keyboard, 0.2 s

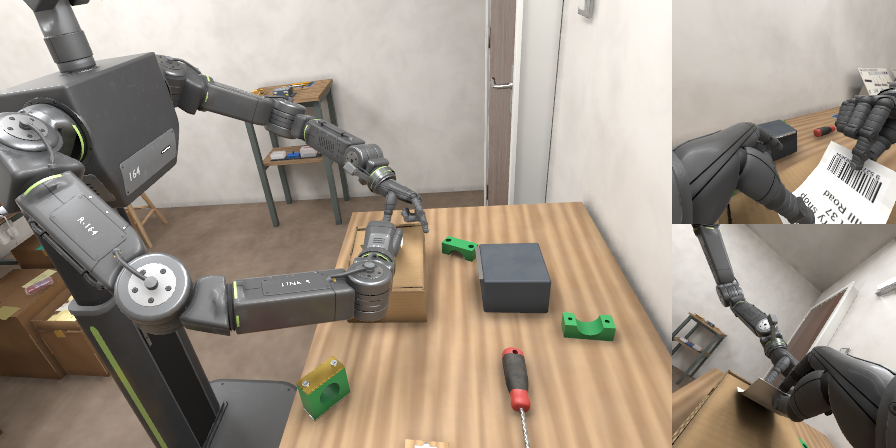R 8 465 697, 9 69 72, 25 -71 65, 0, tips 13 33 103, 14 42 105, 5 38 54, -8 36 49, -18 35 44. L 64 479 757, -11 73 -67, -90 21 37, 53, tips 13 5 105, 13 -84 105, 5 -37 62, -8 -34 56, -18 -33 50. Base. Camera 589, -8 50 86, 99 16 0

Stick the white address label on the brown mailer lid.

R> f14 s2 L> f7 s2
